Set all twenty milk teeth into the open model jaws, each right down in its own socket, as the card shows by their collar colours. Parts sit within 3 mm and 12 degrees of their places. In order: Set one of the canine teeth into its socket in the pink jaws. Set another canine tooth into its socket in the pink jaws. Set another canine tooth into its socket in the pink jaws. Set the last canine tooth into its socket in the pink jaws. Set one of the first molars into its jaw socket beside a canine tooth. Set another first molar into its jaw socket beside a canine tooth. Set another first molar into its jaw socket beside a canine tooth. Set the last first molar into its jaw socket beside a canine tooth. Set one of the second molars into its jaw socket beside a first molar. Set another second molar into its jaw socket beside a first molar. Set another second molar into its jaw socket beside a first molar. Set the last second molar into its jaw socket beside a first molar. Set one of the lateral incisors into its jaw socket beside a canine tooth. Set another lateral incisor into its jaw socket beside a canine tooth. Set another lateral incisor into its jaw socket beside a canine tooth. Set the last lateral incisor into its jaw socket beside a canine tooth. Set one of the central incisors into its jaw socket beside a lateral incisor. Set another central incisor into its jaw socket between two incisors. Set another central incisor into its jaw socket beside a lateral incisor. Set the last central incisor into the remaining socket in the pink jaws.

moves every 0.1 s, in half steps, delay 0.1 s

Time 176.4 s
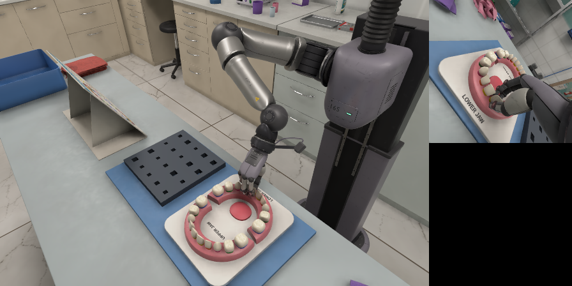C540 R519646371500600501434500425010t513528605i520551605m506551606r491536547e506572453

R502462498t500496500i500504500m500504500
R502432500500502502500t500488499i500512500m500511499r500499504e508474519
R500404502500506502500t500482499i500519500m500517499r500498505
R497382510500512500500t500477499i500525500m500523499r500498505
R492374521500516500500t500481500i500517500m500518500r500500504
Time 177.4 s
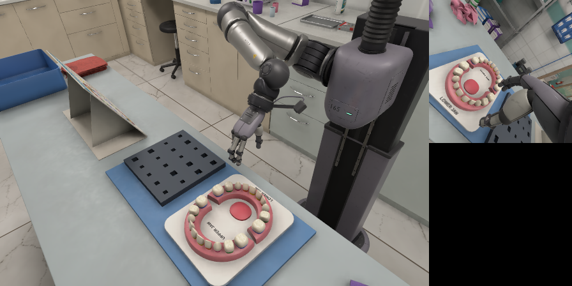C540 R515618380500600500425500434070t513498605i520580605m506581605r491534555e511563467

hold
hold
hold
hold
hold
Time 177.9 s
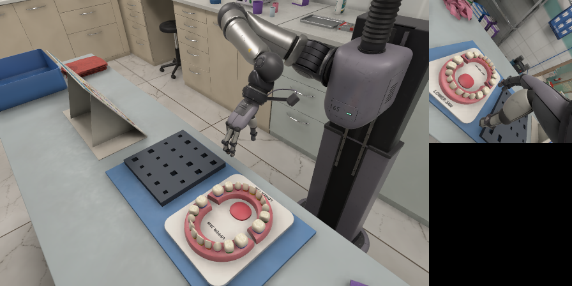C540 R512617384500600500423500436070t513498605i520580605m506581605r491534555e511564473

hold
hold
hold
hold
hold
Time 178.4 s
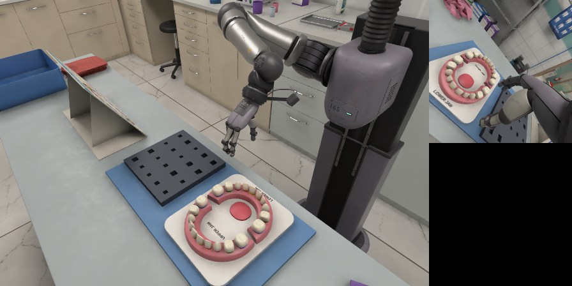C540 R512617384500600500423500436070t513498605i520580605m506581605r491534555e511564473

hold
hold
hold
hold
hold
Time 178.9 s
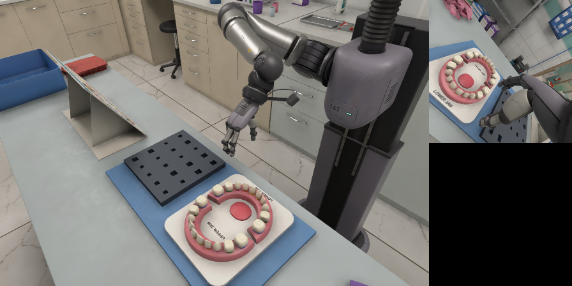C540 R512617384500600500423500436070t513498605i520580605m506581605r491534555e511564473

done
